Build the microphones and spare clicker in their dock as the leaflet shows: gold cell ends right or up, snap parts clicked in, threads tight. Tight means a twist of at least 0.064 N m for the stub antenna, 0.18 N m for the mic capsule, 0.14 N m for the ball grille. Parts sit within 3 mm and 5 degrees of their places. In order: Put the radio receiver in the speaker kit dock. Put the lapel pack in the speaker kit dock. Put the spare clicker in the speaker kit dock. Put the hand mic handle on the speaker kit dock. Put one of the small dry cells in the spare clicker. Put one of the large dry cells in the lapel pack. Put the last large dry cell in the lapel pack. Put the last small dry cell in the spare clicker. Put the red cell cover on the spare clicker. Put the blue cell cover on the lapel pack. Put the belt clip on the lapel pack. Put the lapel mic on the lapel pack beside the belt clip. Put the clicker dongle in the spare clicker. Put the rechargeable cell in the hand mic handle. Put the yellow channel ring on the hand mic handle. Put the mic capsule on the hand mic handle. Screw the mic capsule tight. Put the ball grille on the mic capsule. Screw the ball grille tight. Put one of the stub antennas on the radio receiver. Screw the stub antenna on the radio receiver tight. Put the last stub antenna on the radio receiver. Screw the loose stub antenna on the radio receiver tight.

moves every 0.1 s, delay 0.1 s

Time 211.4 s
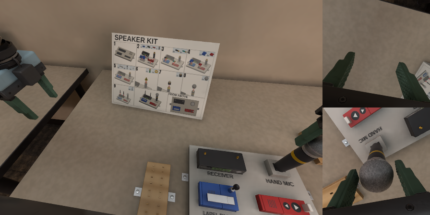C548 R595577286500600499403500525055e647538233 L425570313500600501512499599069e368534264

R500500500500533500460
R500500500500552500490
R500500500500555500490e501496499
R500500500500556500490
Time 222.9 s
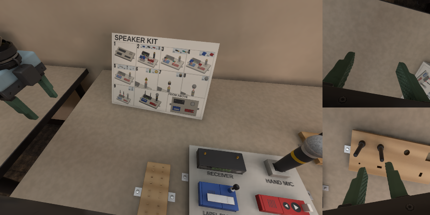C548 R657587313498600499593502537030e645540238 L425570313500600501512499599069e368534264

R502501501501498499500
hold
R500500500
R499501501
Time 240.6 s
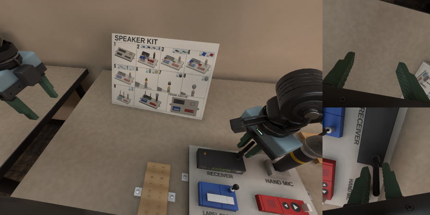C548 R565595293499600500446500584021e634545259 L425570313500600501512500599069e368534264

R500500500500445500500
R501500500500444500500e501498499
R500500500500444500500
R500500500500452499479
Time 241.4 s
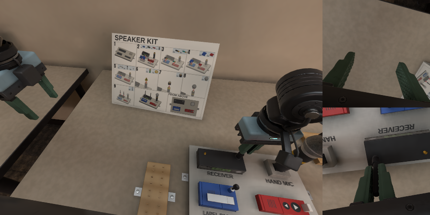C548 R565595293500600500402500522009e634545259 L425570313500600501512499599069e368534264

R500500500500555501500e501498499
R500500500500555501500
R500500500500556500500
R500500500500556501500
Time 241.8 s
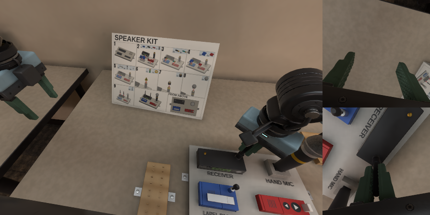C548 R565595292500600499450500587009e634545259 L425570313500600501512499599069e368534264

R500500500500556501500e500498499
R500500500500555500500
R500500500500555500500
R500500500500555501500e502499498
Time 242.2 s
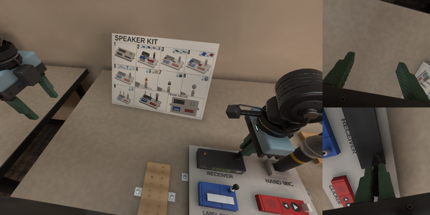C548 R565596293499600499531501595009e634545259 L425570313500600501512499599069e368534264

R500500500501556501500
R500500501500556500500
R500500501500556500500
R500500500501555500500e500498500
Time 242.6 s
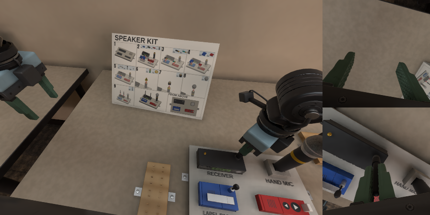C548 R565595293499600499591501541009e634545259 L425570313500600501512499599069e368534264

R500500501500556500500
R500500501500556500500
R500500500501556500500e500499500
R500500501501555500500
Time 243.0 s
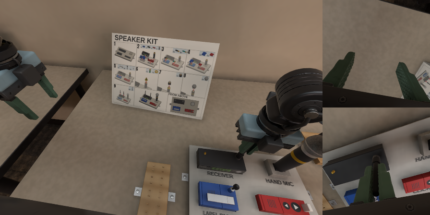C548 R565595293500600499591500460009e634545259 L425570313500600501512499599069e368534264

R500500501500555500500
R500500501500556500500e500499500
R500500500501556500500
R500500500501552500500
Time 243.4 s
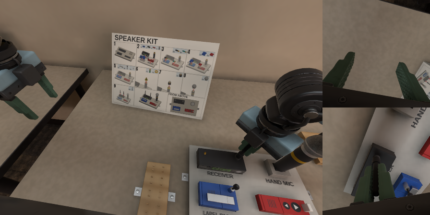C548 R565596293500600499532499405009e634545260 L425570313500600501512499599069e368534264

R500500501500532501500
R500500501500511500500
hold
hold
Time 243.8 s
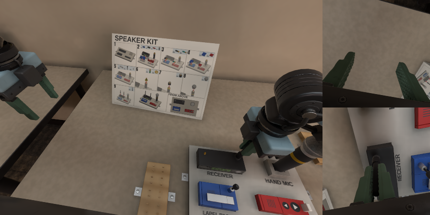C548 R565596293500600499493499400009e633545260 L425570313500600501512500599069e368534264

R500500500501478500512
R500500500501457500500e501497499
R500500500500449500500
R500500500500448500500
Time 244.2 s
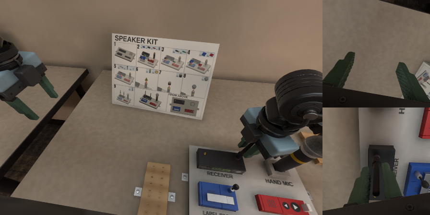C548 R565595293500600500533500406021e634544259 L425570313500600501512500599069e368534264

R500500500500448500500
R500500500500449499500e501498500
R500500500500448499500
R500500500500449500500
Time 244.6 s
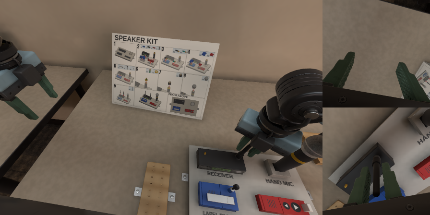C548 R565595293500600500590500456021e634544259 L425570313500600501512499599069e368534264

R500500500500449500500
R500500500500448500500e501499499
R500500500500448500500
R500500500500448500500
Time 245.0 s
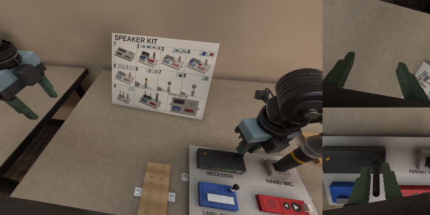C548 R564595293499600500595501532021e634545259 L425570313500600501512499599069e368534264

R500500500500449500500
R500500500500449500500e500498500
R500500500500448500500
R500500500500448500500
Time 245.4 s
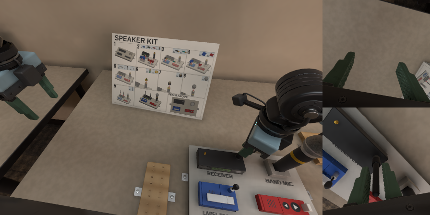C548 R565596293499600499546501589021e634545259 L425570313500600501512499599069e368534264

R500500500500449500500
R500500500501448500500e500498500
R500500500501449500500
R500500500500449499500
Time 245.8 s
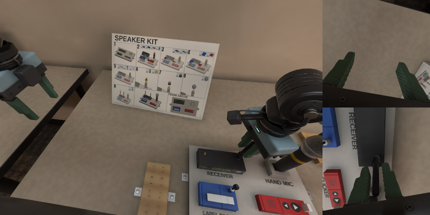C548 R565595293499600500470500595021e634544259 L425570313500600500512500599069e368534264

R500500500500449499500
R500500500500456500479
R500500500500493500500e500498500
R500500500500533500500
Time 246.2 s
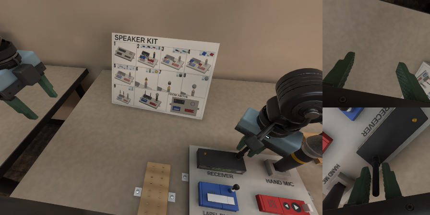C548 R565595292499600500419500558010e634545259 L425570313500600501512499599069e368534264

R500500500500552500500
R500500500500556501500e500499499
R500500500500556501500
R500500500500556501500
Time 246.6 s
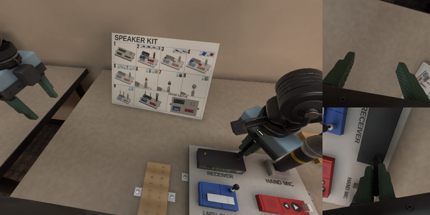C548 R565596293499600500481500598009e634545259 L425570313500600501512499599069e368534264

R500500500500555501500e499499500
R500500500500556501500
R500500501500556501500
R500500501500556501500e501499499
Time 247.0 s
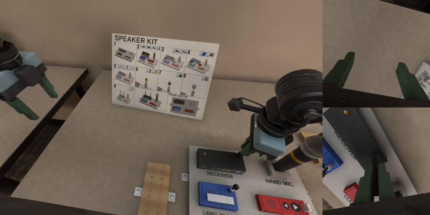C548 R565596293499600499560501580009e634545259 L425570313500600500512500599069e368534264

R500500501501556500500
R500500501501556500500
R500500501501556500500
R500500501501555500500e500498500
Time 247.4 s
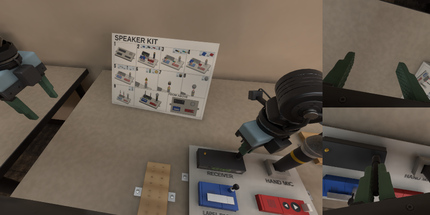C548 R565596292499600499600501509009e634545259 L425570313500600501512499599069e368534264

R500500501501556500500
R500500501501553500500
R500500501501543500500
R500500501501532500500e502498499
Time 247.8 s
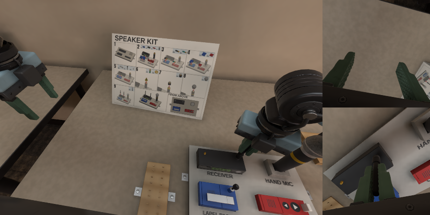C548 R565596293500600499576500435009e634546259 L425570313500600501512499599069e368534264

R500500501501526500500
R500500501501524500500
R500500500500500500500
hold
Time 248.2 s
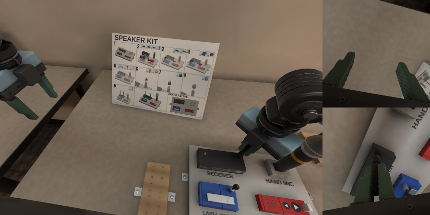C548 R564595292500600499549500413009e634545259 L425570313500600501512499599069e368534264

hold
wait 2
R500500500500501500500
R500500500500509500500
R500500500500517500500
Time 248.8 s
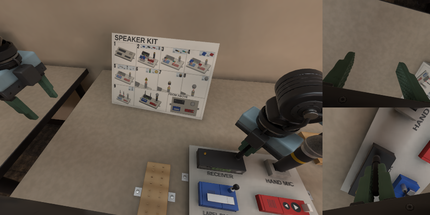C548 R565595292500600499555500416009e634545259 L425570313500600501512499599069e368534264

R500500500500521500500
R500500500500521500500
R500500500500514500500
hold
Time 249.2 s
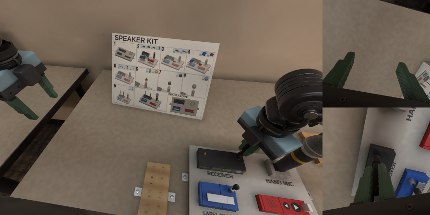C548 R564595292500600499529499404009e634545259 L425570313500600501512499599069e368534264

hold
R500500500500500500514
hold
hold
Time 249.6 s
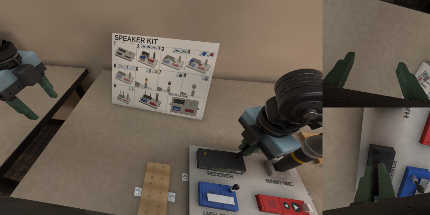C548 R564595292500600499528499404021e633545259 L425570313500600501512499599069e368534264

hold
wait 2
R500495500
R500489500e499491501
R500479500
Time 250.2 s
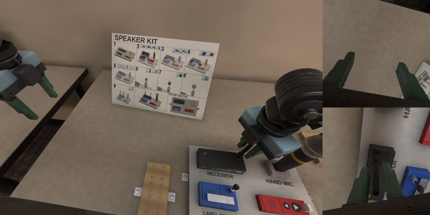C548 R564594292500600499528499404023e633544260 L425570313500600501512499599069e368534264

R501472501500499500500
R506468505500495500500
R512468511500488500507
R523474518500478500500
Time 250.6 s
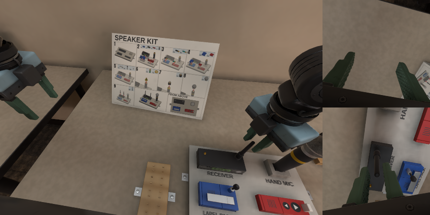C548 R566582294500600500533500406023e634538259 L425570313500600501512499599069e368534264

R532483524500469500500
R537492527500464500500
R539498526500463500500
R541501524500462499500
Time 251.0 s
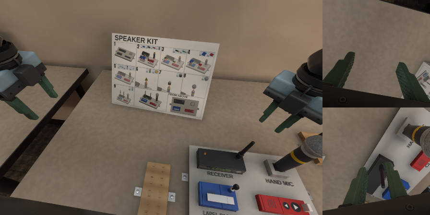C548 R580575305499600500572500430030e636539255 L425570313500600501512499599069e368534264

R543502521500460499500e507500489
R543504518500460500500
R544505515501460500500
R545506512501460500500 L500500500
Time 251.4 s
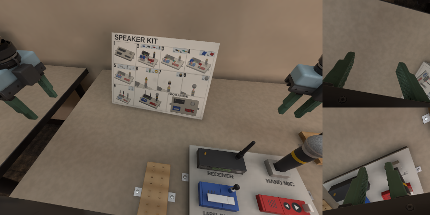C548 R598576314499600499598501482030e639539251 L425569313500600501512499599069e368534264

R547508509500460499500
R547509506500460499500
R547510502500460500500
R549512498501459500500
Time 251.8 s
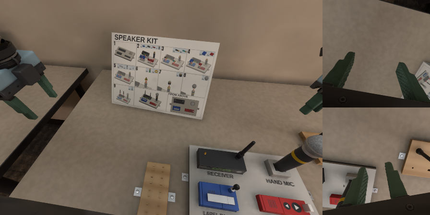C548 R618579318499600499591501540030e642541246 L425569313500600501512499599069e368534263

R550513496501459500500e507501484
R547513494500462500500e505500487
R541511493500466499500
R530509494500475499500
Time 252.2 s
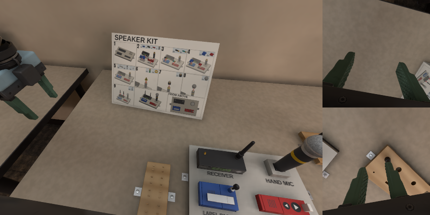C548 R639586317499600500554501584030e644542240 L425570313500600501512499599069e368534264

R519506496500485500500
R509503498500493500500
hold
hold
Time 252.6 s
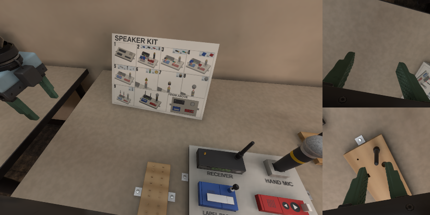C548 R646588315499600500536501593030e645543239 L425570313500600500512500599069e368534264

hold
R500506500
R500513500501500500500
R500518500
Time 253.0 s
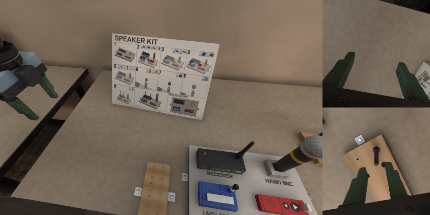C548 R646590315499600500537500593030e645544239 L425570313500600501512499599069e368534264

R500520500
R500521500
R500522500
R500522500
